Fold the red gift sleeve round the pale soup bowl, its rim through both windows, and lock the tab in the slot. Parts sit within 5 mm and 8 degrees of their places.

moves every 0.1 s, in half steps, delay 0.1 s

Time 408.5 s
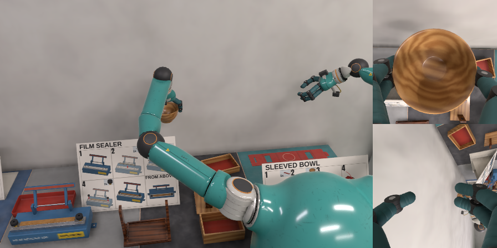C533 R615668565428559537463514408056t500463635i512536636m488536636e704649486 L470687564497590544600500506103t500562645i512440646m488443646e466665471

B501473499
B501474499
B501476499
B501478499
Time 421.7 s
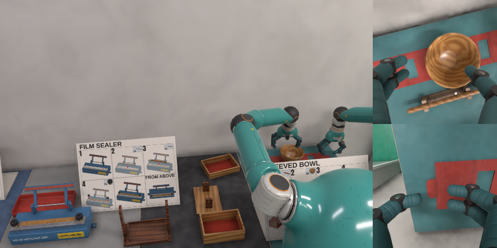C533 R667767581495600499401495491034t500474629i512525631m488525630e693680517 L603746575509595530598496482077t500552645i512458644m488459643e542676512

L450506496484488500500t500491500i500513485m500513486
L448504498484488500500t500491497i500511488m500511490
L450504499486490499500t500491493i500510492m500511494e480498497
L451504497486490499500t500491490i500503497m500503498
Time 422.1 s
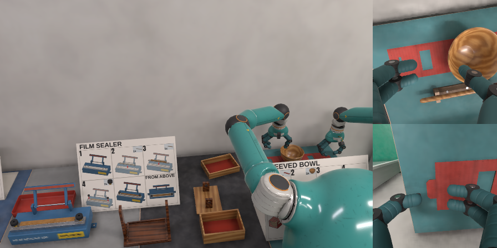C533 R667767581495600499401495491034t500474629i512525631m488525630e693679517 L592748574508598520599494491052t500541641i512471631m488472631e537676511

L451504497484488500500t500488486i500504499m500504499
L450504499486488502500t500489490i500503500
L450510499486488502500t500491494
L451512497486488499500t500497501i500501500
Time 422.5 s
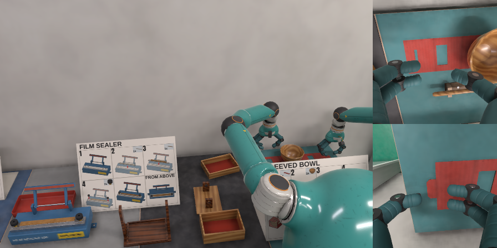C533 R667767581495600499401495491034t500474629i512525631m488525630e694679517 L583749574506599511600494499038t500529630i512474631m488474631e533678510

L453516499486490499500t500502503i500504498m500504498
L456522498487490500500t500499500i500501500m500501500
L464532497490492500500t500497498
L473540499492494501500m500498501
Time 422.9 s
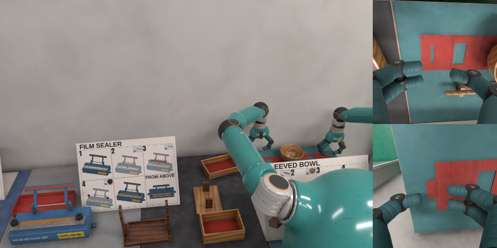C533 R667767581495600499401495491034t500474629i512525631m488525630e694679517 L573754573506600502600494507035t500528631i512475630m488476630e531681510

L486546499
L496546499m500499500
L498540499
L500534500
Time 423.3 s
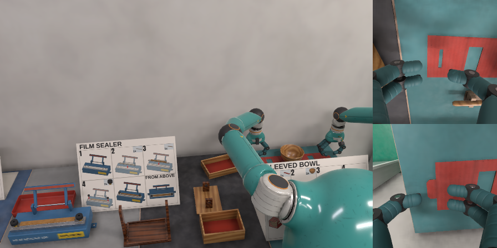C533 R667767581495600499401495491034t500474629i512525631m488525630e694679517 L571763573506600500599494509034t500526629i512475631m488475631e532687510

L500526500
L500520500
L500512500
hold
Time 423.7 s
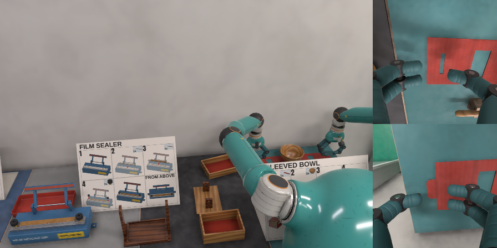C533 R667767581495600499401495491034t500474629i512525631m488525630e694679517 L571768573505600500599495509034t500526629i512475631m488475631e532690510

hold
hold
R498504499 L500502500
R498510499 L502510501
R498516499 L503516500
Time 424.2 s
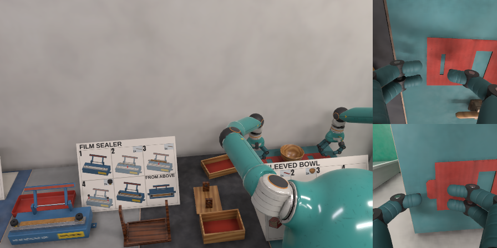C533 R667769581495600499401495491034t500474629i512525631m488525630e693680517 L572769573505600500599495508034t500526629i512475631m488475631e533690510

R497518500 L503518500
R497516500 L503516500
R499514502 L503516500
R500512500 L500512500
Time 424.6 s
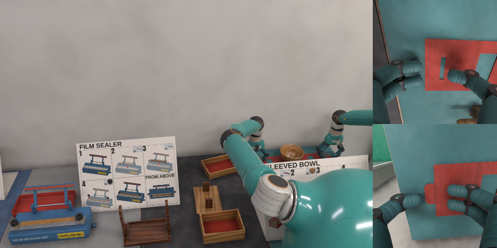C533 R667772581495600499401495491034t500474629i512525631m488525630e692682518 L572772573505600500599495509034t500526629i512475631m488475631e534692510

R500510500 L500508500
L500504500
R500502500 L500504500
R500502500 L500504500
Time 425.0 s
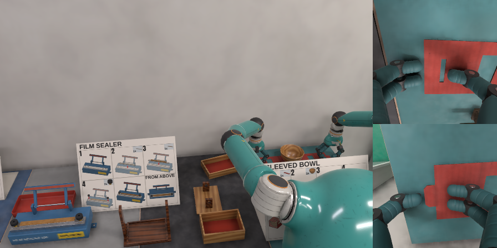C533 R667773581495600499401495491034t500474629i512525630m488525630e692683518 L572773573505600500599495509034t500526629i512475630m488475630e534693510

R500504500 L500504500
hold
Rm500501501
hold
Rt500500501i500501501 Li500499501
hold
R497502500 L503504500
R493502499 L507502501
R488502499 L512502501i500499501m500500501
R488502499 L512502501i500499501
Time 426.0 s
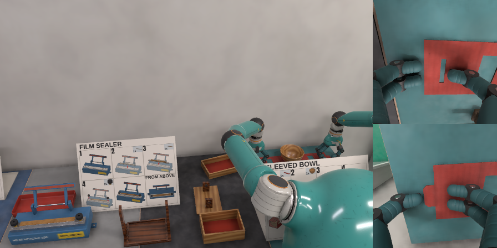C533 R666773581495600499401495491034t500474630i512525631m488525630e692683518 L573773573505600500599495509034t500526629i512475630m488475630e535693511

R491502498i500501500m500502501 L510502500
R491502498 L510502500m500500501
Rt500502500
R493504499m500501501
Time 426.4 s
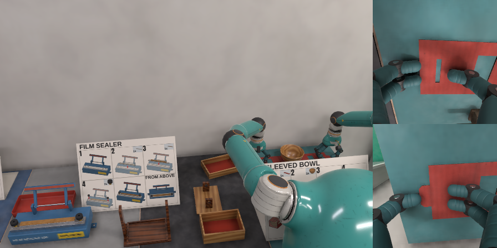C533 R665773581496600500401496491037t500472630i512525631m488526631e691683518 L574773573505600500599495509036t500526629i512473631m488473631e536693511

Li500502500m500502500
Rt500504499i500499500 Lm500503500
Li500503500
Rt500505499 Lm500504499
Li500504499
R496502499498500499500t500506498 Lm500505499
R493502499500502497500m500500501 Li500504499
R493500499501502493500t500506498m500499500 Li500504499m500505499
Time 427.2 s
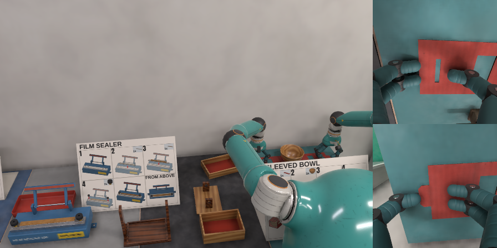C533 R665773581497600499400497491037t500472630i512525631m488526631e691683518 L574773573505600500599495509036t500526629i512473631m488473631e536693511

R490498500500500490500t500507497 L507502501i500504499
R488498499500500490500 Li500505499m500505499
R488496499501500493500t500508497
R486494499501500496500
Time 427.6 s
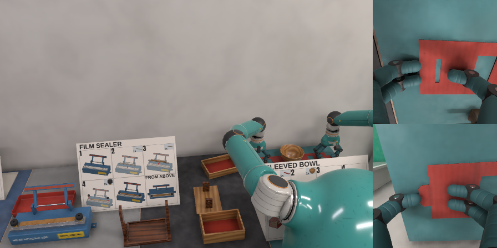C533 R665772581504600500400504492036t500472631i512525631m488525631e688681519 L574773573505600500599495509035t500526629i512474631m488474631e536693511

R486494499 Li500505499m500506498
R484496500t500509496
R484498500499498504500 Li500506499
R483500499498498506500t500509496 Lm500506498
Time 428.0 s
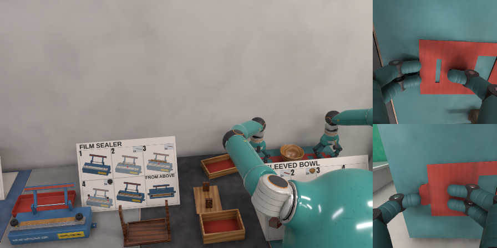C533 R664771581505600500400505492035t500473629i512525631m488525631e687680519 L574773573505600500599495509035t500526629i512474631m488474631e536693511

R483504499499500507500
R487508500499500507500 Lm500506498
R493504499498500509500t500501501
R491502498498500509500t500499502 Li500501500m500502500
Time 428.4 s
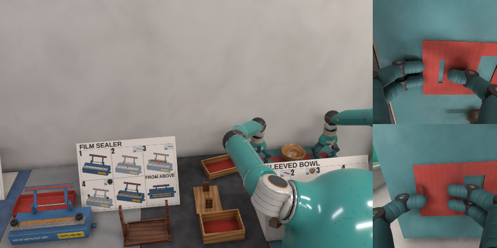C533 R661771581500600499400499491027t500481626i512525631m488525631e688681519 L575773573505600500599495509030t500526629i512479630m488479629e536693511

R493504499500500510500t500497502 Lm500501500
R493506499500500510500t500496502 Li500497500m500499500
R494510498t500495502 Li500496501m500498501
R496510499499500504500t500495502 Lm500496501
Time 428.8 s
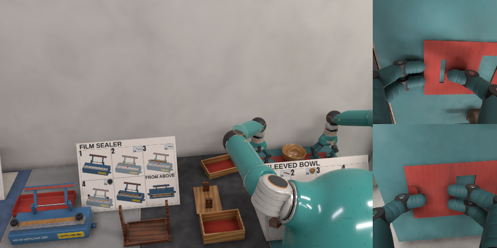C533 R659772580494600499401494491029t500478628i512525631m488525631e689683518 L575773573506600500599494508030t500526629i512478630m488479630e536693511

Rt500495502
R503502500500500500500 Li500499500
R507498501500500497500t500496502
R514494501499500494500t500496502 Li500499500m500499500
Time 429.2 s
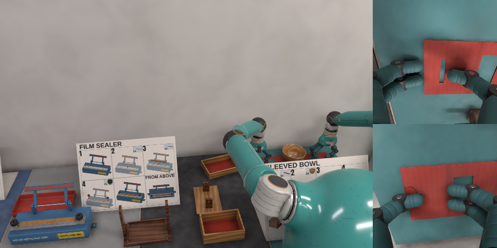C533 R659772580494600499401493491033t500475629i512525631m488525631e689683518 L575773573505600500599495509033t500526629i512476630m488476630e536693511

R516492502501500493500
R516494502502500494500t500498501
R517498501501500498500
R519504502498500503500
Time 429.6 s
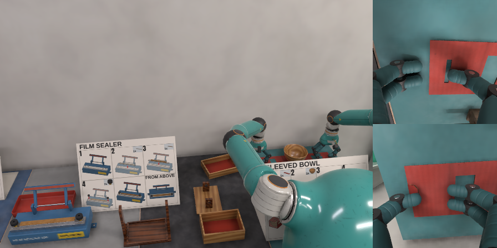C533 R662771581497600500400497492036t500472630i512525631m488525631e690681518 L575773573505600500599495509034t500526629i512475630m488475630e536693511

R516508502498500506500t500501500
R509508502
Rt500501499
Rt500501499
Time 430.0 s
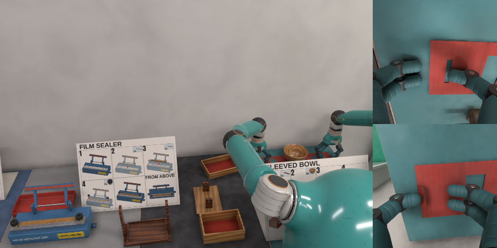C533 R665772581495600499401495492035t500472630i512525631m488525631e692683518 L575773573505600500599495509034t500526629i512475630m488475630e536693511

hold
Rt500501500
Rt500501500
hold
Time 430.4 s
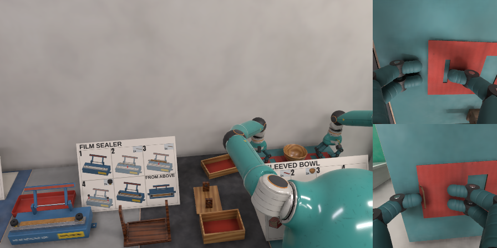C533 R665772581495600499401495492035t500473629i512525631m488525631e692683518 L575773573505600500599495509034t500526629i512475630m488475630e536693511

R500500500t500501500
R506500499 L500502500i500500501
R512500501t500501500
R512502501 L500504500
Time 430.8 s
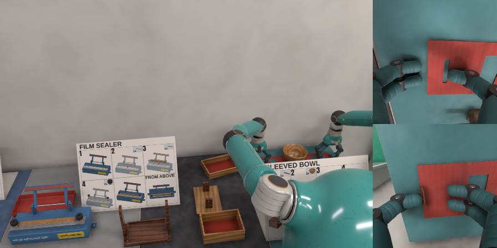C533 R666772581495600499401495491034t500474630i512525631m488525631e693683518 L575773573505600500599495509034t500526629i512475630m488475630e536693511

R509502502
R504504501 Li500499501
hold
R500504500
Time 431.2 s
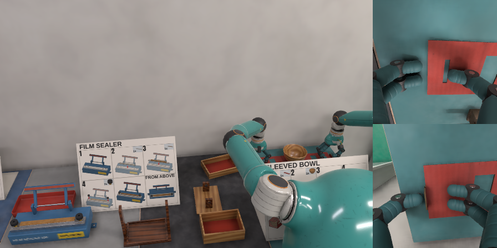C533 R667772581495600499401495492034t500474630i512525631m488525631e693683518 L575773573505600500599495509034t500526629i512475630m488475630e536693511

hold
hold
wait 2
R497502500
R493504499 Li500498501m500499501
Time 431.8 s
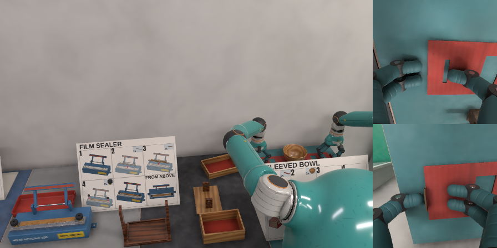C533 R667773581495600499401495492034t500474630i512525631m488525631e693683518 L575773573505600500599495509034t500526629i512475630m488475630e536693511

R487504500
R483504499t500499500m500501500
R481504498 L503502500
R481504498 L503504500
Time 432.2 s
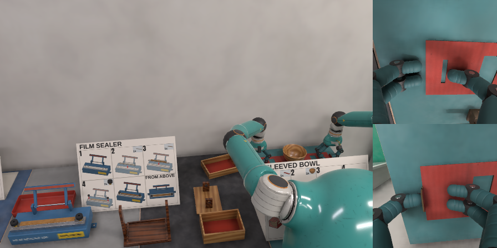C533 R665773581495600499400495492033t500474629i512525631m488524630e691684518 L575773573505600500599495509034t500526629i512475630m488475630e536693511

R484502498i500501500 L506504499i500499501
R488502499 L506504499
R493502499 L506504499
R493504499t500502500 L506502499i500500501m500501500
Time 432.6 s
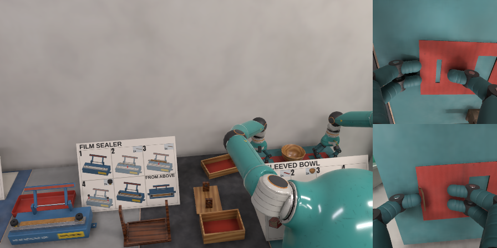C533 R662773581495600499400495492036t500472629i512525631m488525630e690683518 L575773573505600500599495509035t500526629i512474631m488474631e537693511

hold
Rt500503500 Li500501501m500502500
Rt500504500
Li500502501m500503500
Rt500505500 Li500502500
Li500503500m500503499
Rt500505500 L504504501m500503499
R494504498500500503500 Lm500504499
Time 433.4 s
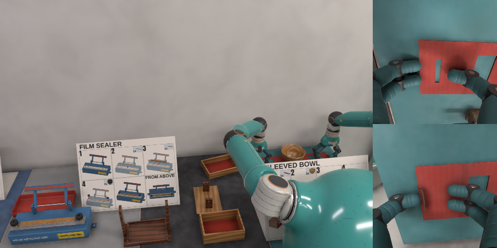C533 R662773581495600499400495492036t500472630i512525631m488525630e690683518 L575773573505600500599495509035t500526629i512474631m488474631e537693511

R493502499502498501500t500505499 Li500503500
R493502499t500506499 L506500502500500500500m500504499
R493500499501500496500 L507498501499502504500
R493498499500500490500 L507494501498502509500i500503499
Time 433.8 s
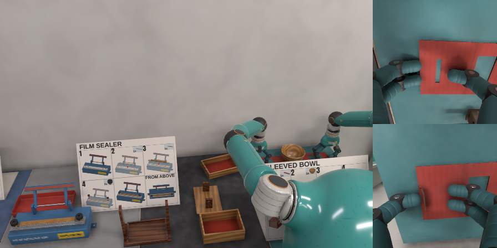C533 R662773581497600500400497491035t500473631i512525631m488525630e690682518 L575773573503600500600497509035t500526629i512474631m488474631e537693511

R491492498501500488500 L510490500499500512500i500504499m500504498
R490486500500500490500t500505497 L510484500500500510500
R488484499t500506497 L513478500i500504498
R487480497500500500500 L514474501m500505497
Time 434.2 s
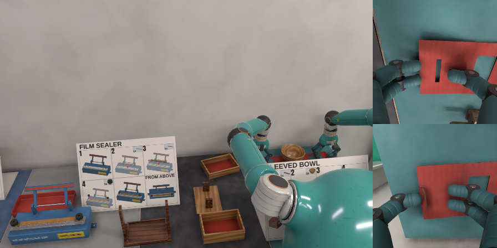C533 R662770581504600500400504491035t500473631i512525631m488525630e687680519 L575770573496600499600504509035t500526629i512474632m488474631e541691512

R484476498501500506500t500506497 L519470502501500496500i500505498
R480472500499500507500t500506496 L524466501502500491500i500505498m500506497
R474472497499498507500 L532464502500502490500
R467472497t500507497 L539464502499502494500i500506498
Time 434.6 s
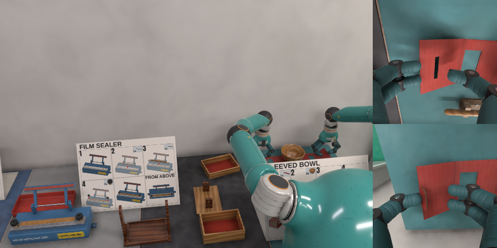C533 R660764580501600501400501491035t500473629i512525631m488525630e689676518 L578763574500600500600500509035t500526629i512474631m488474630e540687512

R462474496 L546470503
R460480496 L549476503m500505500
R468486498499500502500t500503500 L539482502
R487488500 L517486501i500501500m500503502
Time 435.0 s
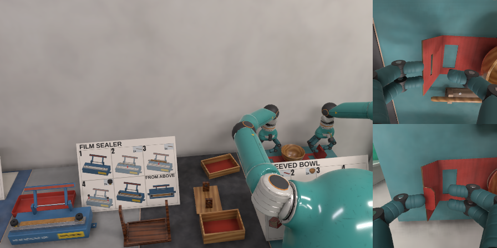C533 R652759580500600501400500491029t500479627i512525631m488525630e686673518 L587756574500600500600500508030t500526629i512479629m488479628e546685513

R509494502t500499502 L493496499m500501502
R529504502t500498502 L468506498i500498501m500499502
R543526503t500497502 L448530495i500497501m500498501
R553550504t500496501 L431556494i500497501m500496501
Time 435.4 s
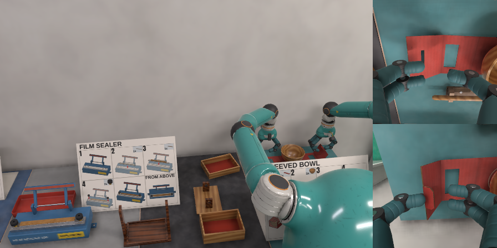C533 R658760580499600501400500491031t500477629i512525631m488525630e689674518 L581758574501600500600499508031t500526629i512477630m488479630e541685512

R545550505 L441556494
R523526503 L470528497
hold
Rt500499500 Lm500499500
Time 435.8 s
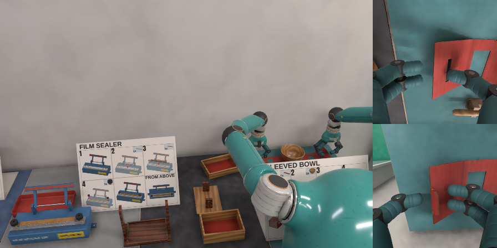C533 R664767581499600501400499491034t500475629i512525631m488525630e691678518 L573765573501600500600499508033t500526629i512476630m488476631e535688511

L500502500
hold
hold
L500502500
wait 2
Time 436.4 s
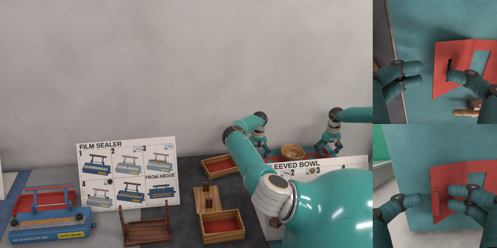C533 R664767581500600501400500491034t500474629i512525631m488525630e691678518 L573766573501600500600499508034t500526629i512476630m488475631e535689511

hold
R483498499 L519500502
R468496498 L533498503
R471492498 L532492502
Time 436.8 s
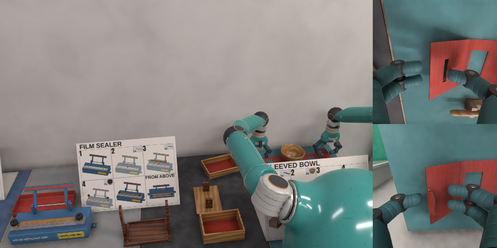C533 R660766580500600501400500491035t500474629i512525631m488525630e689678518 L577765573501600500600499508034t500526629i512476630m488475631e538689512

R484488498 L519484502
R484482498500500503500 L520478503500500497500
R478478498498500506500 L528474504501500496500
R474478497498500509500 L533472503501500493500
